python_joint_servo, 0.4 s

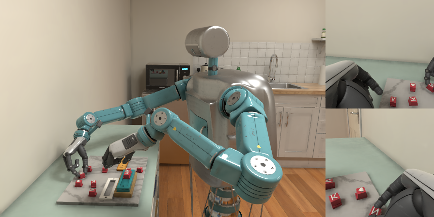R joints 77 9 -67 53 93 -49 9, 621 54 33, -31 51 -80, 86 52 0, 4, tips 15 34 124, 15 62 125, 6 44 72. L joints 47 63 -33 133 49 -71 88, 502 214 130, 18 -54 -82, -94 -33 1, 29, tips 15 -16 124, 15 -77 125, 7 -43 74. Torso joints 251. Base. Camera 548 998 490, -24 -94 -23, -97 24 1
right.servo_j([1.351, 0.165, -1.177, 0.922, 1.615, -0.858, 0.150])
right.gripper.move(0.004)
right.move_thumb(0.015, 0.034, 0.124)
right.move_index(0.015, 0.062, 0.125)
right.move_middle(0.006, 0.044, 0.072)
left.servo_j([0.825, 1.091, -0.571, 2.313, 0.856, -1.233, 1.530])
left.gripper.move(0.029)
left.move_thumb(0.015, -0.016, 0.124)
left.move_index(0.015, -0.077, 0.125)
left.move_middle(0.007, -0.043, 0.074)
torso.move(0.251)
base.move(0.000, 0.000, 0.000)

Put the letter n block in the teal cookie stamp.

right.servo_j([1.395, 0.223, -1.213, 1.073, 1.549, -0.839, 0.352])
right.gripper.move(0.000)
right.move_thumb(0.017, 0.045, 0.121)
right.move_index(0.017, 0.052, 0.121)
right.move_middle(0.007, 0.044, 0.067)
left.servo_j([0.824, 1.092, -0.571, 2.314, 0.856, -1.233, 1.530])
left.gripper.move(0.028)
